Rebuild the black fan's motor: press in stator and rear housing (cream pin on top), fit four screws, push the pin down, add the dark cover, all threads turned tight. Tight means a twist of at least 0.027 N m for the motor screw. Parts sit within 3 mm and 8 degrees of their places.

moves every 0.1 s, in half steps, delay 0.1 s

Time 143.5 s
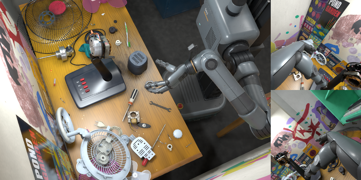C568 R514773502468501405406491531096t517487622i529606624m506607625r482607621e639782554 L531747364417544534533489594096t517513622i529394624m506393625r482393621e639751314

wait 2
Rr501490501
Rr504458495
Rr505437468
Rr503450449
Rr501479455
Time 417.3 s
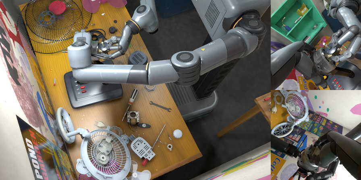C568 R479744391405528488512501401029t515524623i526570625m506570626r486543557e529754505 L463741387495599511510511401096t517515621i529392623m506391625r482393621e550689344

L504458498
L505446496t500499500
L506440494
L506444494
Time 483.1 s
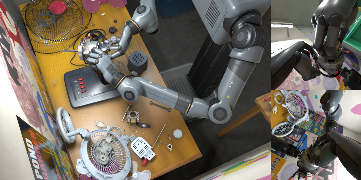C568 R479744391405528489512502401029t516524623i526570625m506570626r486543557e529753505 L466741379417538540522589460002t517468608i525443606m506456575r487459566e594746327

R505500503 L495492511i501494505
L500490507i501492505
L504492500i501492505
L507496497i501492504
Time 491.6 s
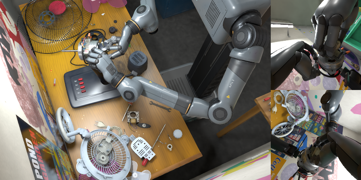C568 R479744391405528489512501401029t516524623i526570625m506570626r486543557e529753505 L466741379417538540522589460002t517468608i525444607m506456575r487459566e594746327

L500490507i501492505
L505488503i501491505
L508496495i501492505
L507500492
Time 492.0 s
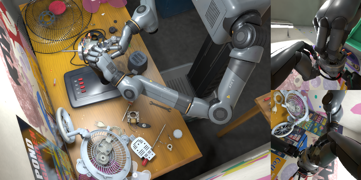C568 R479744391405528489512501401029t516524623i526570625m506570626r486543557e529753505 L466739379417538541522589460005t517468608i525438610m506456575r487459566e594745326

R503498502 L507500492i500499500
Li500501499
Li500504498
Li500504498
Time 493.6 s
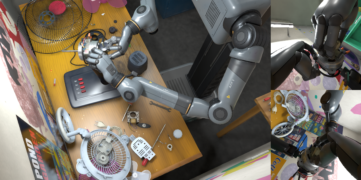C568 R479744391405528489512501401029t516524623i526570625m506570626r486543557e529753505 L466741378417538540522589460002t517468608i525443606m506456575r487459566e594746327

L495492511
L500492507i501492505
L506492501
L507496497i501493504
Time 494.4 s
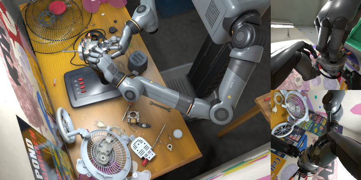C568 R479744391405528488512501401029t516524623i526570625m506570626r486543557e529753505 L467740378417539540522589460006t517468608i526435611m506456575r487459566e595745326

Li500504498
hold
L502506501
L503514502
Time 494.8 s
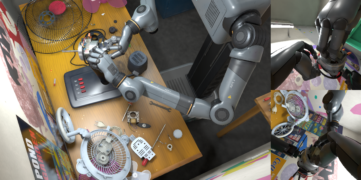C568 R479744391405528488512501401029t516524623i526570625m506570626r486543557e529753505 L467740378417539540522589460004t517468608i525439609m506456575r487459566e595745326

L499514502
L492510505
L490504508
L492502509
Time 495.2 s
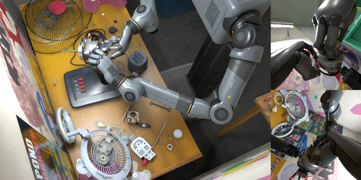C568 R479744391405528489512501401029t516524623i526570625m506570626r486543557e529753505 L466742378417538540522589460004t517468608i525440608m506456575r487459566e594746327

L494500510
L495498511
R504498505 L494496513
L494494513i500497503
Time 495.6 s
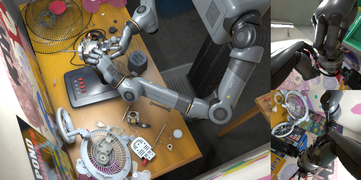C568 R479744391405528489512501401029t516524623i526570625m506570626r486543557e529753505 L466741378417538540522589460002t517468608i525442607m506456575r487459566e594746327

L495492511i500495504
L495492511
L500490507i501492505
L506490501i501491505
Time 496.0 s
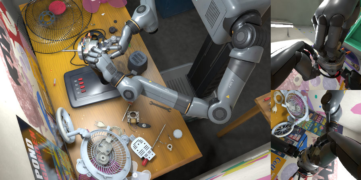C568 R479744392405528489512501401029t516524623i526570625m506570626r486543557e529753505 L465740379417538541522589460002t517468608i525444607m506456575r487459566e594746327

L509496496i501492505
R505498503 L509500494
L507502492i500498501
R503498502 Li500502499
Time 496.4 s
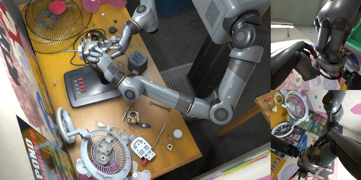C568 R479744391405528489512501401029t516524623i526570625m506570626r486543557e529753505 L467740378417539540522589460006t517468608i526435612m506456575r487459566e595745326

Li500504497
Li500504497
hold
L503504502
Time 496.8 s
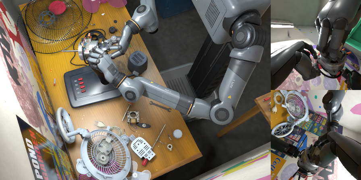C568 R479744391405528489512501401029t516524623i526570625m506570626r486543557e529753505 L467740378417539540522589460004t517468608i525439609m506456575r487459566e595745326

L503512502i500501500
L498514503
L492510505
L491504506
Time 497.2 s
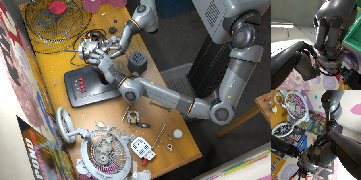C568 R479744391405528489512501401029t516524623i526570625m506570626r486543557e529753505 L466742378417539540522589460004t517468608i525440609m506456575r487459566e595746327

L493502508
L494498510i500499501
L495496511
R505498503 L495496511
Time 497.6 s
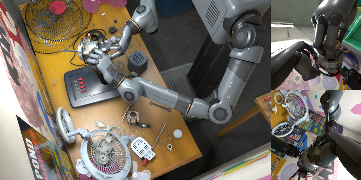C568 R479744391405528489512501401029t516524623i526570625m506570626r486543557e529753505 L466742378417538540522589460002t517468608i525442607m506456575r487459566e594746327

L495494511i500496503
L497492512i501494504
L497492512i501493505
L500492507i501492505
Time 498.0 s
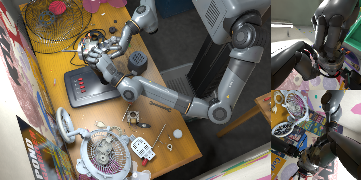C568 R479744391405528489512501401029t516524623i526570625m506570626r486543557e529753505 L465740379417538540522589460002t517468608i525443606m506456575r487459566e594746327

L506492501i501492505
L508496495i501493504
L507498492
R506498501 L507500492i500499500
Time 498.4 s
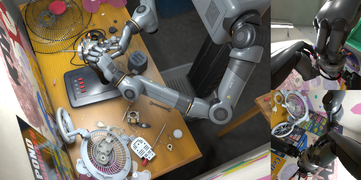C568 R479744391405528489512501401029t516524623i526570625m506570626r486543557e529753505 L466739379417539540522589460006t517468608i525435611m506456575r487459566e595745326

Li500504498
hold
Li500503498
hold
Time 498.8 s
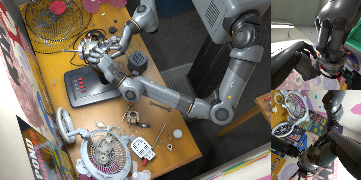C568 R479744391405528489512501401029t516524623i526570625m506570626r486543557e529753505 L467740378417539540522589460004t517468608i525438610m506456575r487459566e595745326

L499496506501504498500
L495492511502508492500
L493490515505510489500
L495488516506510487500
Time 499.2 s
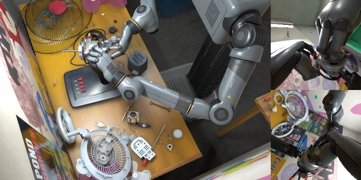C568 R479744391405528489512501401029t516524623i526570625m506570626r486543557e529753505 L466739379420541544524589460004t517468608i525439609m506456575r487459566e592741324

L497492512505506491500
L500496504502502497500
hold
hold
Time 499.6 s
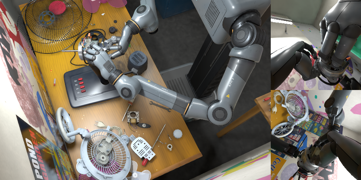C568 R479744391405528489512501401029t516524623i526570625m506570626r486543557e529753505 L465738381424544548527588462004t517468608i525439609m506456575r487459566e591738323

L502500504514490508500i500501500
L502502504526480516500t500497500i500505500
L501504503519480514500t500496500
L499500502507486511500t500496500i499505500
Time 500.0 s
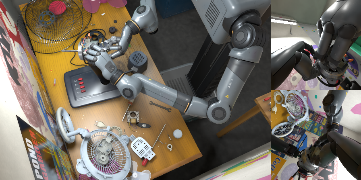C568 R479744391405528489512501401029t516524623i526570625m506570626r486543557e529753504 L465738381418534545524594474002t517467607i525442609m506456575r487459566e595752332

L499498502500492507500i499505500
R505498503 L498498503t500497500i499505500
Lt500497500i500502500
L500500504497500501500t500497501i500499500
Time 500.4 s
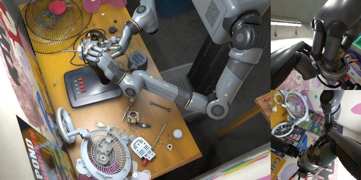C568 R479744391405528489512501401029t516524623i526570625m506570626r486543557e529753505 L465738381414530542522595476000t517464607i524447609m506456575r487459566e595755335

L500498504481502500500t501493497i499508495m500500499r500500499
L499496506467506501500t503486492i499516488m500500497r500500497
L499496506460506501500t504480487i498522482
L499498506458506500500t505479487m500500497r500500497
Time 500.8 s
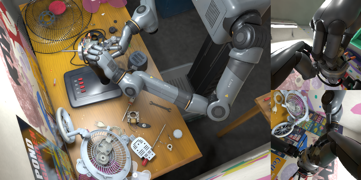C568 R479744391405528489512501401029t516524623i526570625m506570626r486543557e529753505 L465737381415536539520590461000t516463607i524447609m506456573r487459564e594747328

L499498506458506500500t506480488i498522483m500500497r500500497
L501502503456506499500t506483490i499518486m500500497r500500497
L501498503458506500500t507483492i499515489m500500497r500500497
L499500502474504501500t506488495i499511492m500500497r500500497
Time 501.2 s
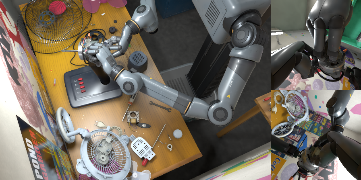C568 R479744391405528489512501401029t516524623i526570625m506570626r486543557e529753505 L465737382416546529517574435000t514455602i524455605m506456569r487459561e590733320

Lt504501503i500499501m500500497r500499498
L502500501t504507505i501493504m500500501r500499502
R502498501500500500500 L501498503t504504504i500495504m500500503r500500504
Lt503504503i500495503m500500505r500501505
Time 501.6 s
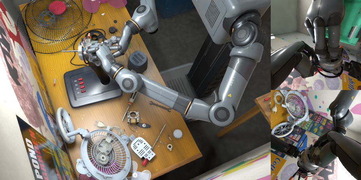C568 R479744391405528489512501401029t516524623i526570625m506570626r486543557e529753505 L465738381416548527516569429000t513455604i524454606m506456568r487459560e590731319

Lt503503502i500497501
Lt503506503i501494503m500500503r500500502
Lt503502501i500498501
Lt503499499i500501499m500500497r500500497
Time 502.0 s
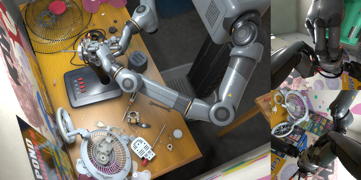C568 R479744391405528489512501401029t516524623i526570625m506570626r486543557e529753505 L465737382416548527516569429000t513456605i524453607m506456573r487459564e590731319

L497498505493500500500t503499499i500500499m500500497r500500497
L498498508486502501500t502503501i500497501m500500497r500500497
L499498506487502502500t502505502i501495502m500500497r500500497
Lt501507503i500493503m500500497
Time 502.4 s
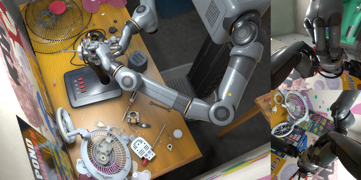C568 R479744391405528489512501401029t516524623i526570625m506570626r486543557e529753505 L465737382416549524515564424000t513456604i524453606m506456569r487459560e588727318

Lr500499499
Lt501505502
Lt502498499i500502499m500500501r500500501
Lt502499500i500501500m500500502r500500502
L501502503498502499500t502504501i501495501m500500505r500501505
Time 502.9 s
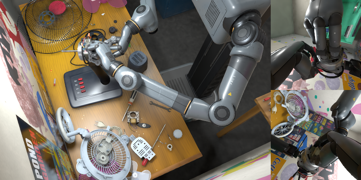C568 R479744391405528489512501401029t516524623i526570625m506570626r486543557e529753505 L465737382416549524515563424000t514460605i524449607m506456567r487459560e588727318

Lt501509502i501490502m500500506r500500506
L501500503500500500500t501509502i501489502m500500506r500501505
L502502501523498493500t502508503i501492502
L501502498549498485500
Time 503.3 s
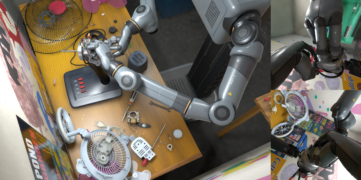C568 R479744391405528489512501401029t516524623i526570625m506570626r486543557e529753505 L465737382417549525515564425002t516467606i525439609m506456574r487460566e588728318

L500504496565500481500i500499500
L499504495567502482500t501502502i500501500
L498504496545502488500i500503499
Lt501501502
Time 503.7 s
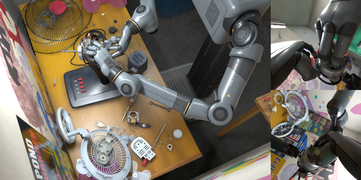C568 R479744391405528489512501401029t516524623i526570625m506570626r486543557e529753505 L465737382424545546526587458005t518469607i525438609m506456575r487460566e590738323

L500500500504500500500t500501502
L499500502
Lt499500500i500501500
L498502503513492506500t498496500i499505500
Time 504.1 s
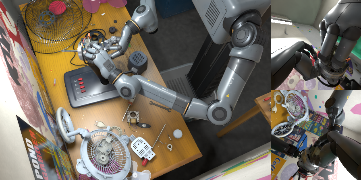C568 R479744391405528489512501401029t516524623i526570625m506570626r486543557e529753505 L465737382424544548526588462004t519469608i525440609m506456575r487460566e590738323

L499506502525480513500
L499508502522478514500t499496500i500505500
L496504502510484511500t500503500i500505500
Li500505500
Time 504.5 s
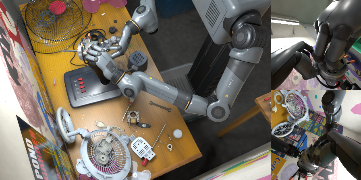C568 R479744391405528489512501401029t516524623i526570625m506570626r486543557e529753505 L465738381416532544523594476000t517464607i525445609m506456575r487460566e595754334

L496500502t501498499i500503498m500500499
L497502501499498502500t501489496i499508493m500500497r500500498
Lt503481491i499514488r500500497
L498500503487502502500t504479489i499518485m500500497r500500497
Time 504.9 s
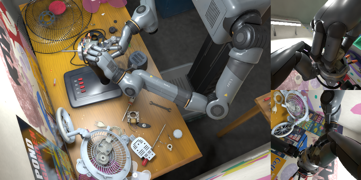C568 R479744391405528489512501401029t516524623i526570625m506570626r486543557e529753505 L465738381414530542522595476000t517465606i524447608m506456573r487460565e595755335

L498498503471504501500t504478488i499520484m500500497r500500497
L497496505460506501500m500500497r500500497
L496496507457506502500m500500497r500500497
L498496508458506500500m500500497r500500497
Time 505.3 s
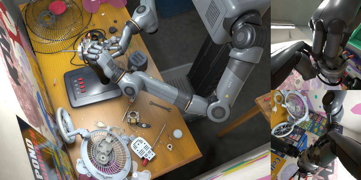C568 R479744391405528489512501401029t516524623i526570625m506570626r486543557e529753505 L465738382415538537520587456000t518464606i524447609m506456569r487460561e592744326

L498498508458506500500
L497498510457508502500t503478487m500500497r500499498
L497498510458508503500
L498500508471504501500
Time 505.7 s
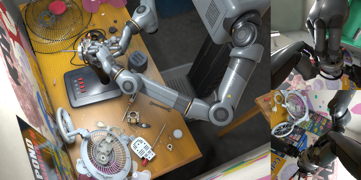C568 R479744391405528489512501401029t516524623i526570625m506570626r486543557e529753505 L465737382416547528516570430000t518465607i524447609m506456566r487459558e589729319

Lt503477486m500499498r500499499
hold
hold
L499502506497502501500t501485492i499513491
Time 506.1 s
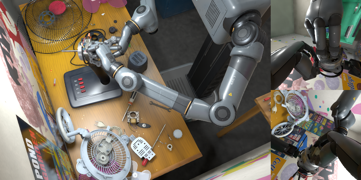C568 R479744391405528489512501401029t516524623i526570625m506570626r486543557e529753505 L465737382416549525515564425000t518465607i524447609m506455564r487458557e588727318

Lt500497499i500502499m500500501
Lt500501500i500499500
L499502506503500499500t500502500i500498500
L498504503527500491500t500503500i500497500
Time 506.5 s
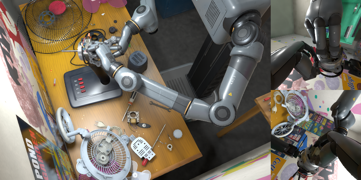C568 R479744391405528489512501401029t516524623i526570625m506570626r486543557e529753505 L465737382417549525515564425000t518465607i524447608m506455564r487458557e588727318

L500504500553500483500t500503501i500496501
L499504497564500480500t500505501i500495501
L499502495563502482500t500506501i500495500
L499502497540500489500t500506501
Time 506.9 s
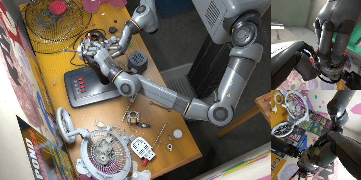C568 R479744391405528489512501401029t516524623i526570625m506570626r486543557e529753505 L465738382424546546525586456005t519470607i525442609m506455564r487458557e590736322

L500500500515500498500i500498500
Lt499499501i500499500m500501510r500502509
L502500501500500500500t500494498i500506497m500501509r500501508
L501500503502498501500t500494499i500505498m500500504r500500504
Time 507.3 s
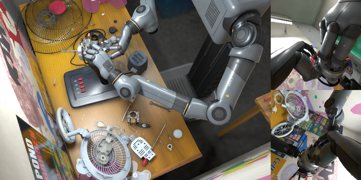C568 R479744391405528489512501401029t516524623i526570625m506570626r486543557e529753505 L465738382424544549527588462005t518471607i525442608m506456572r487460564e590738323

L500498504514488508500t500497499i500503499m500500499
L500498504524480515500t500497500i500502500
L500500504518480516500t500497500i500502500r500500499
L499502502505486510500t500496500i500503500m500500499
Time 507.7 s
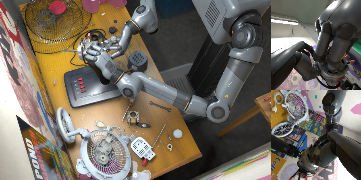C568 R479744391405528489512501401029t516524623i526570625m506570626r486543557e529753505 L465737382416532544523594475000t518467606i525446607m506456571r487459563e594752332

L499500502501492505500t500495499i500504499r500500499
Lt500495499i499504499m500500499
Lt500494499i499504499r500500499
L498496503497500501500t501493498i500504499m500500499
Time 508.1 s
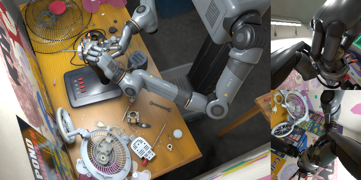C568 R479744391405528489512501401029t516524623i526570625m506570626r486543557e529753505 L465738381414530542522595477000t518464606i524451606m506456570r487459562e595755335

L498494503483502501500t501493498i500504499
L497492505467506501500t501492497i500504498r500500499
L496492507460508501500t501491497i500505498m500500499
L498492508457508502500t501490497
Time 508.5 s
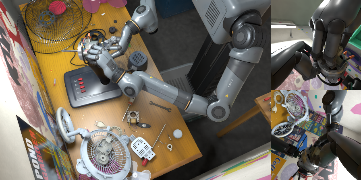C568 R479744391405528489512501401029t516524623i526570625m506570626r486543557e529753505 L465738381415537538520588458000t518464606i524452606m506456569r487459561e593747328

L497494510457506502500t501489496i500506497
L497494510457506502500t501488495m500500499r500499499
L497494510457508502500i499507496
L497496510461506499500t502487494i500508495
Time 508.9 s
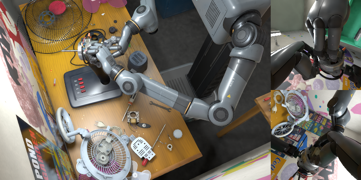C568 R478744391405528489512501401029t516524623i526570625m506570626r486543557e529753505 L465738382416546528516571432000t517464606i524452606m506456568r487458561e590732320

L498496508475504499500t502486494i499509495m500500499r500500499
Lt502485494i499510494
Lt503485493i499510493
Lt504484493i499511492
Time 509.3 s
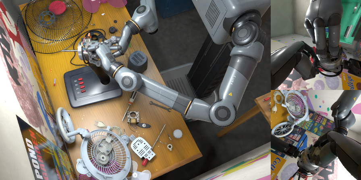C568 R479744391405528489512501401029t516524623i526570625m506570626r486543557e529753505 L465737382417550525515563424000t516462606i524453607m506456567r487458560e588726318

hold
L498500503499500502500t504492496i500505495m500500501r500500501
L498502503497500501500t503502500i500494500m500500505r500501504
Lt502508502i501487502m500500506r500501506
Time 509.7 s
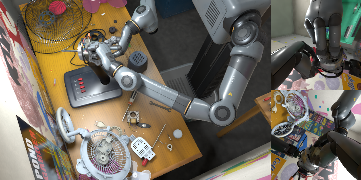C568 R479744391405528489512501401029t516524623i526570625m506570626r486543557e529753505 L465737382416549525515563424000t515459605i524451606m506456569r487459561e588726318

L499500502504500498500t502509503i501487503m500500506r500501505
L501502498529500492500t502509503r500500503
L500504496553498483500t502508503
L501508494564500480500t502507503r500500501
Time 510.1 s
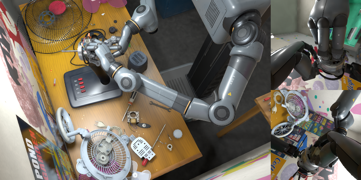C568 R479744391405528489512501401029t516524623i526570625m506570626r486543557e529753505 L465737382420549534520575437002t516466606i525439609m506456575r487459566e589730319

L500508496563502482500t502506503
L499504497541502490500i500501500
L500502500516500496500
L499500502
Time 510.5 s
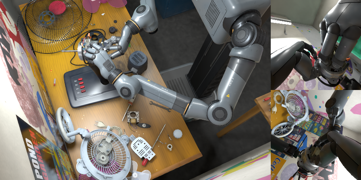C568 R479744391405528489512501401029t516524623i526570625m506570626r486543557e529753505 L465737382424544549527588462006t519470608i525439609m506456575r487460567e590737322

hold
L499502502502498501500t499498501i500503500
L498502503512490507500t498495500i499505500
L497502505522482514500t498495500i499505500
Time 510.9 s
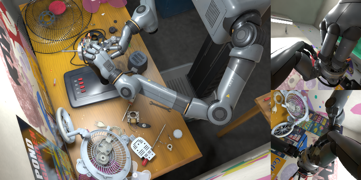C568 R479744391405528489512501401029t516524623i526570625m506570626r486543557e529753505 L465737382422541548526590466003t519469608i525442609m506456575r487460567e592742325

L495502504518482516500i500505500
L493502503507486511500t499502500i499505500
Lt500500499i500502498
Lt501493497i500507495m500500498r500500498
